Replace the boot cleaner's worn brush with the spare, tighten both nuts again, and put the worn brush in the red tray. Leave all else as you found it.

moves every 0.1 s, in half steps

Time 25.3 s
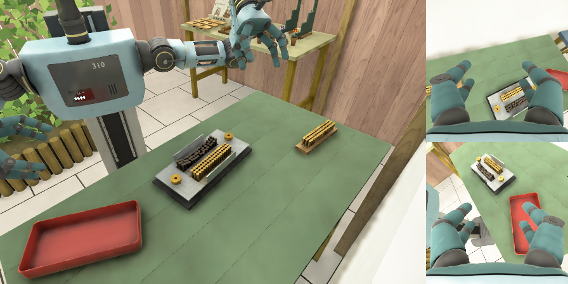C540 R409582342567567533521525406079t519453631i519548631m481548631r481452631e316590352 L532556392522567430406494465080t519547631i519451631m481451631r481548631e521581476

R570528526490504525500t500512500i500488500m500488500r500512500 L475560523554592423500t500489500i500511500m500511500r500489500
R579532530489504529500t500512500i500489500m500489500r500511500 L475566526557598423500t500489500i500511500m500511500r500489500
R586534532487504531500t500512500i500489500m500489500r500511500 L473570527557604429500t500489500i500511500m500511500r500489500
R588536533487506531500t500512500i500488500m500488500r500512500 L472572526557608432500t500488500i500511500m500511500r500489500
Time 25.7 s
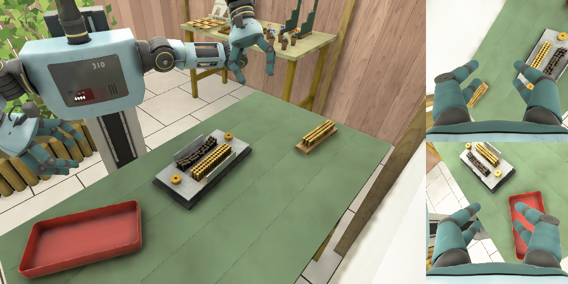C540 R422587346555579527515523404052t519468631i519536631m481536631r481464631e328587347 L528568397518579442411539525054t519534631i519464631m481464631r481536631e520583476

R588536533487506531500t500512500i500488500m500488500r500512500 L472572526555612439500t500488500i500512500m500512500r500488500
R588536533487506531500t500505500i500488500m500488500r500512500 L472572526553616443500t500494500i500512500m500512500r500488500e495508510
R588536533486506532500t500504500i500494500m500494500r500506500 L472572526552620450500t500495500i500506500m500506500r500494500
R591538533486506532500i500498499m500498499r500502499 L471572527550622454500t500499499
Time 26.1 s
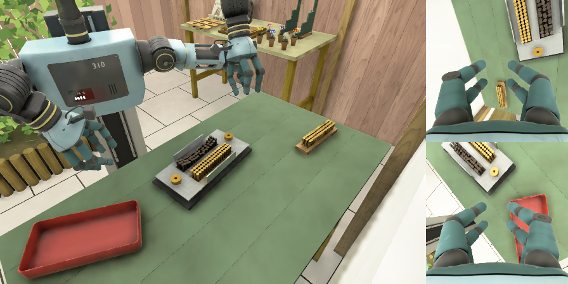C540 R437594351540590520508518402033t519476631i519525631m481525631r481475631e346582344 L523581401513590458464544582034t519524631i519475632m481475632r481525632e520586477

R591538533486506532500t500507499i500493498m500493498r500507498 L471570527547624459500t500493499i500508498m500508498r500492498
R591538533486506529500t500501500i500498500m500498500r500502500 L469572526547628465500t500499499i500502499m500502499r500498499e497500511
R588538533485506531500 L471572524545630472500t500495499i500508498m500508498r500492498e497496511
R588538533485506531500 L471572524542632478500t500502500i500499500m500499500r500501500e497494511
